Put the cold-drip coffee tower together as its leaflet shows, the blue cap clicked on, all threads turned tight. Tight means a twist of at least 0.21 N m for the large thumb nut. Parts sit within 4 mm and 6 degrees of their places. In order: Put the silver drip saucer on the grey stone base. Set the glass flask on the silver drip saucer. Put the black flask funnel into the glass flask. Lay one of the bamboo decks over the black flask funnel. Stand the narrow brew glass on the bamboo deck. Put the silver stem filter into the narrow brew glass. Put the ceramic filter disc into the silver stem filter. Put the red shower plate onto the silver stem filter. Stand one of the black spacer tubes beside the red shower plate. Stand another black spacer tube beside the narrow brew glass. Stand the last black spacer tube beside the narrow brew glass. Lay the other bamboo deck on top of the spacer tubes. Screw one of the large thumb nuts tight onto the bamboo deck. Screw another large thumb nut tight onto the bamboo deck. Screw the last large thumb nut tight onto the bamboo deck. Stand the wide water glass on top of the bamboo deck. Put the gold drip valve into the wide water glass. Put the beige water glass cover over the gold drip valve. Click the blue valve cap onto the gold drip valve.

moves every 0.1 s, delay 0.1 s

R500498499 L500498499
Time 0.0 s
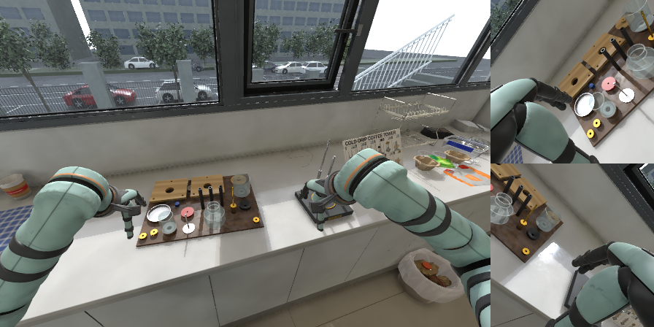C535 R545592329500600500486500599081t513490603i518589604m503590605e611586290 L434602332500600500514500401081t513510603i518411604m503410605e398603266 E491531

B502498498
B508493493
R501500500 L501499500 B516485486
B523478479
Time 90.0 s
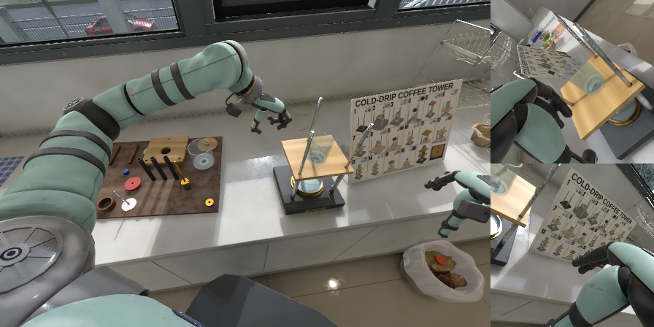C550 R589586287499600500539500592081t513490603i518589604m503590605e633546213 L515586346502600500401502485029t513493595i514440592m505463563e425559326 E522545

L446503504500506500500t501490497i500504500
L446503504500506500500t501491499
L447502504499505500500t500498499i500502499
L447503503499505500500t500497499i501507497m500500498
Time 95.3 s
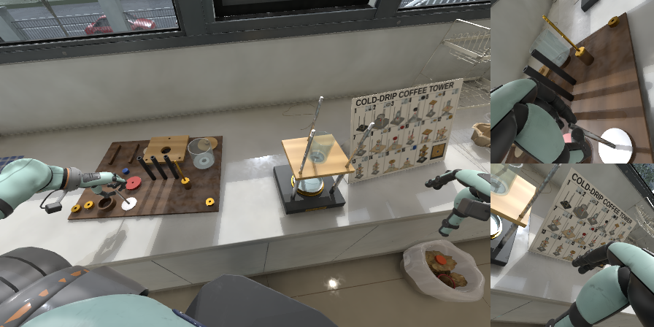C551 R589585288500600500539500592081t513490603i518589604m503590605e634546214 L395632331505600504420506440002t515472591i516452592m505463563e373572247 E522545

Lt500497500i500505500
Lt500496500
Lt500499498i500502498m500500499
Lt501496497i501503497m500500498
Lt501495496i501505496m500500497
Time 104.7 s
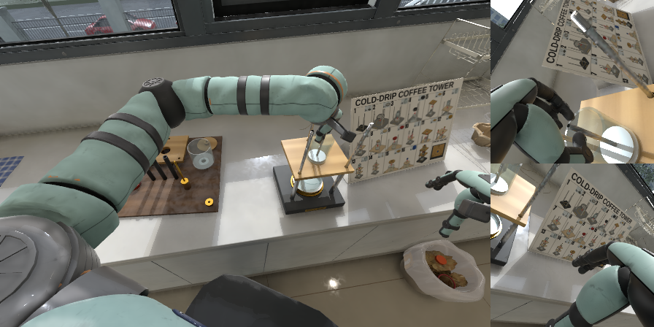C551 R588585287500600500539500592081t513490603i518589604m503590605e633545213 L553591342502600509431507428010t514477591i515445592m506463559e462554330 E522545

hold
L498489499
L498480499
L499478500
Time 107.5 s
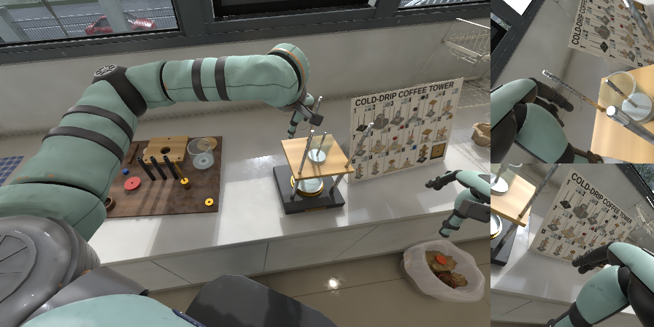C551 R588585287499600500539500592081t513490603i518589604m503590605e633545213 L532581343503600507438508422041t513497604i513423605m506463562e442547330 E522545

L446499503497494500500i500502500
L446502505498494499500
L446504506498493499500
L446505508498493499500
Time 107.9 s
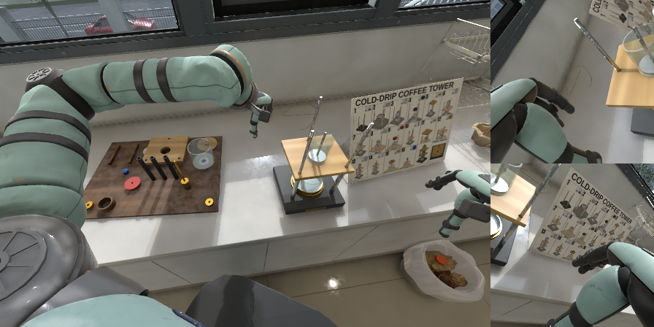C551 R589585287499600500539500592081t513490603i518589604m503590605e633545213 L509582346504600505446506416037t513494604i513426605m506463562e419545324 E522545

L447507510498493499500
L448510512498493499500
L449512513498493499500
L451514515499494499500
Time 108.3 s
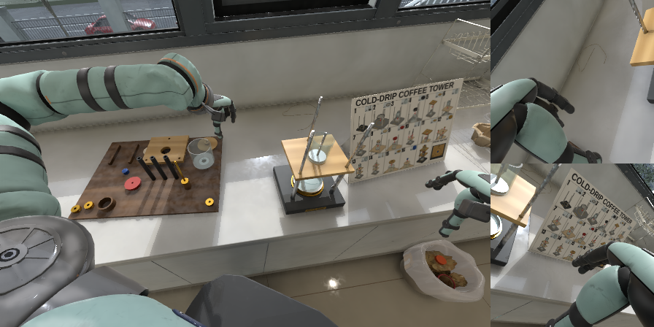C551 R589585287500600500539500592081t513490603i518589604m503590605e634545213 L486586351506600502455505411037t513495604i513426605m506463562e399542311 E522545

L452516517499494499500
L453518518498493499500
L454519518499493499500
L454520519499494499500
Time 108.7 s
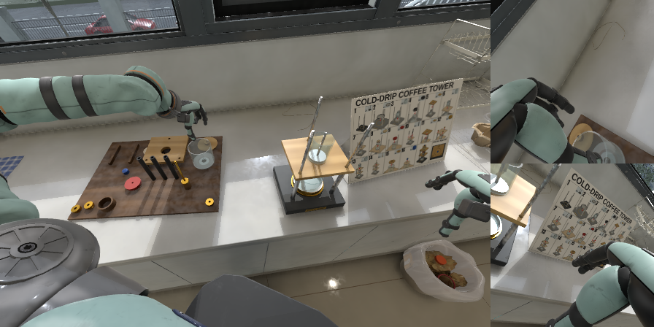C551 R589585287500600500539500592081t513490603i518589604m503590605e634546213 L465594359508600500464503407037t513495604i513426605m506463562e389538299 E522545

L455519519499494499500
L455519519499494499500
L454519519500493499500
L454520519500493499500
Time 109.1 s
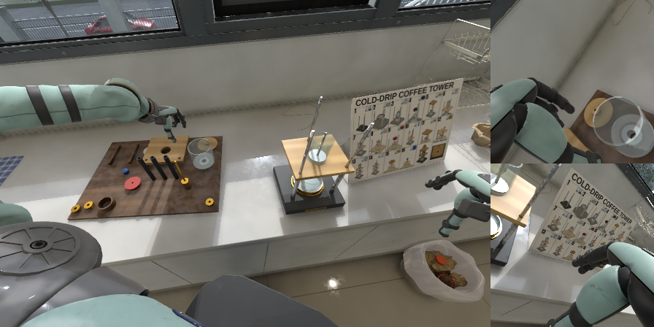C551 R589585287500600500539500592081t513490603i518589604m503590605e634546213 L445603368510599499473502404037t513495604i513426605m506463562e386536293 E522545

L455520519499494498500
L455520519499494498500
L455519519500493499500
L455519519500493499500
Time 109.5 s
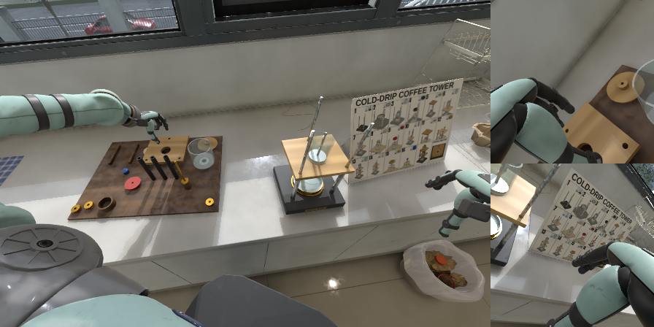C551 R589585287500600500539500592081t513490603i518589604m503590605e634546213 L425613377514599499482501402037t513495604i513426605m506463562e386539294 E522545

L455519519500494499500
L455520518500494499500
L456522518500494499500
L462526516500495499500
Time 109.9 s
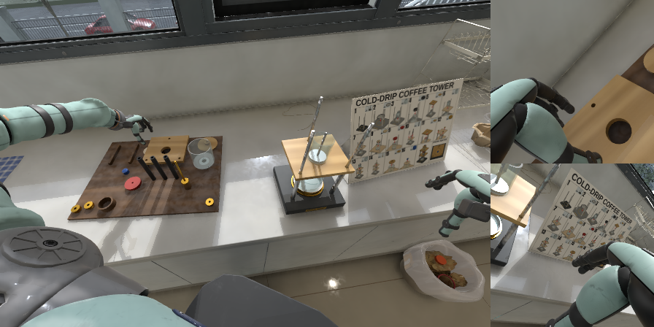C551 R589585287500600500539500592081t513490603i518589604m503590605e634546213 L404622386516599499492500400037t513495604i513426605m506463562e387548297 E522545

L471529513500495499500e514535517
L483526507e513528513
L494519502
L500510499
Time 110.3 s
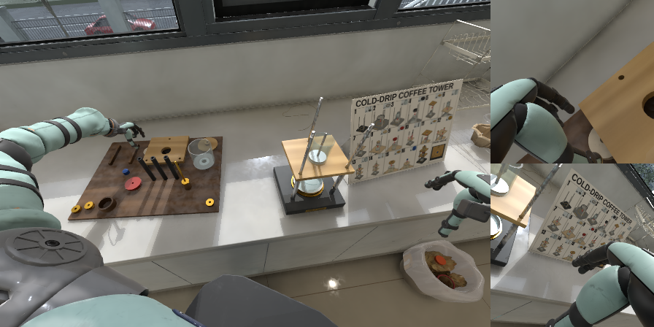C551 R589586287500600500539500592081t513490603i518589604m503590605e634546213 L391635392518598499498500400037t513495604i513426605m506463562e392563303 E522545

hold
hold
hold
hold
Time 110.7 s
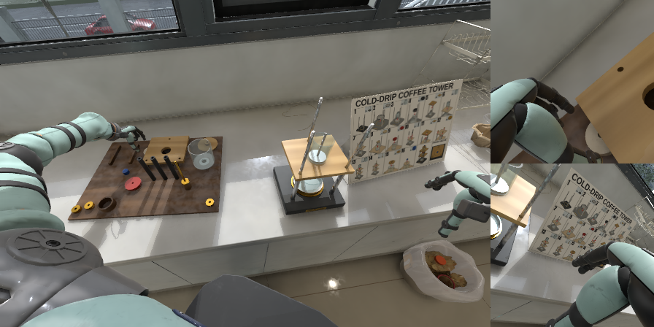C550 R589586287500600500539500592081t513490603i518589604m503590605e634546213 L391637393517598500498500400037t513495604i513426605m506463562e393566303 E522545

hold
L502498499
L502497499
L502497499
hold
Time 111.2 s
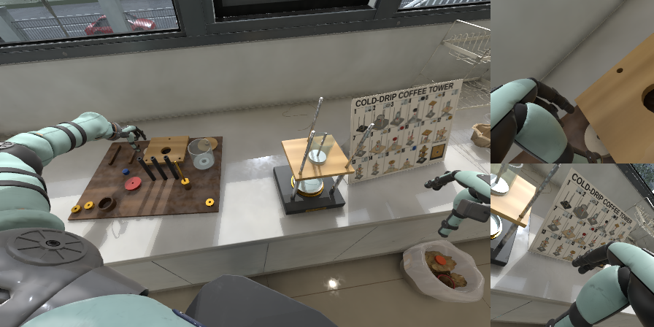C550 R589586287500600500539500592081t513490603i518589604m503590605e634546213 L391637393517598500498500400037t513495604i513426605m506463562e393566303 E522545

hold
L500505501
L500512502
L501514501
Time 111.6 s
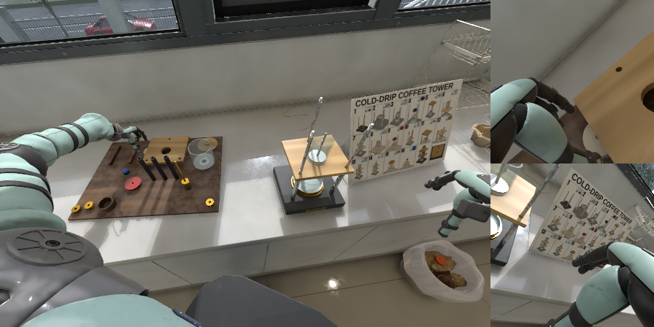C550 R589586287500600500539500592081t513490603i518589604m503590605e634546213 L391639393518598500498500400037t513495604i513426605m506463562e393567304 E522545

L501514500
L500512500
L500510499
L501508498
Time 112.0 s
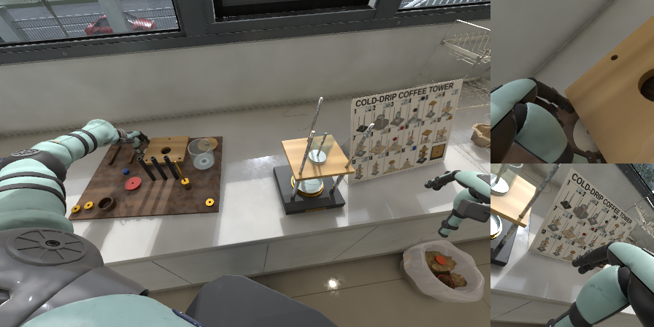C551 R589586287500600500539500592081t513490603i518589604m503590605e634546213 L391646394518598500498500400037t513495604i513426605m506463562e397573306 E522545

L500506499
L501503499
hold
hold
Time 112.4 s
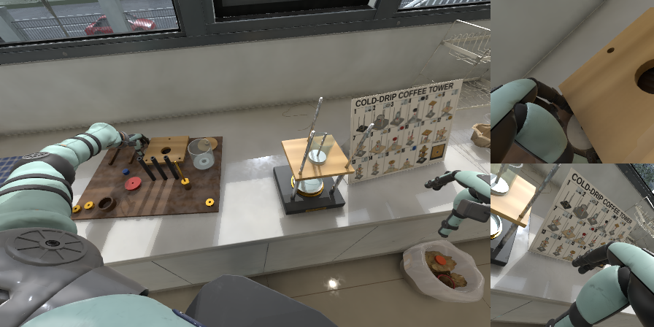C550 R589586287500600500539500592081t513490603i518589604m503590605e634546213 L391649394518598500498500400037t512495604i513426605m506463562e399576307 E522545

Lt501498500i500504500
Lt501495500i500506500
hold
Lt500495500i500505500
L500499499t500496500i500505500
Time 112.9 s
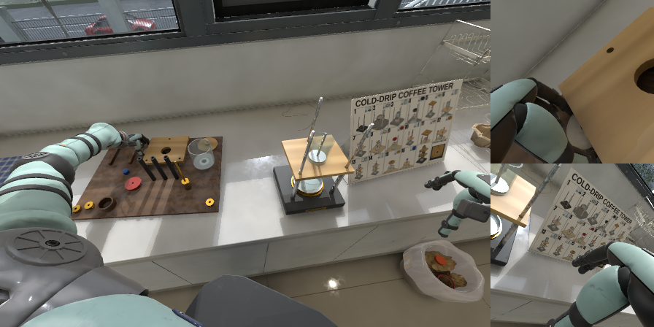C550 R589586287500600500539500592081t513490603i518589604m503590605e634546213 L391649394517598499498500400033t513492604i513431605m506463562e399576307 E522545

Lt500495500i500505500
Li500505500
Lt500498500i500502500
Lt500493500i501506500m500500498
Lm500500497
Lt500491499i501507499
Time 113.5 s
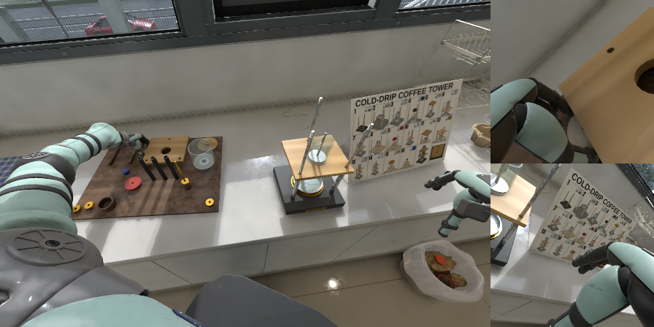C550 R589586287500600500539500592081t513490603i518589604m503590605e634546213 L391649394517598500498500400029t513491604i513435605m506463562e399576307 E522545

Li500507499m500500497
Lm500500497
Li500507499
hold
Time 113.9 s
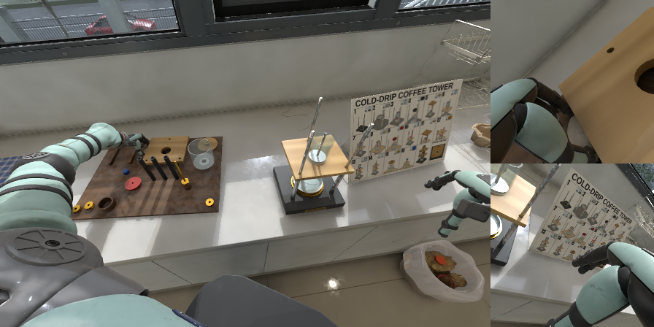C550 R589586287500600500539500592081t513490603i518589604m503590605e634546213 L391649394517598500498500400027t513489604i513436605m506463557e399576307 E522545

L499499499m500500498
L494498499
L488498499
L488498499t500494500i500505499
L490498499
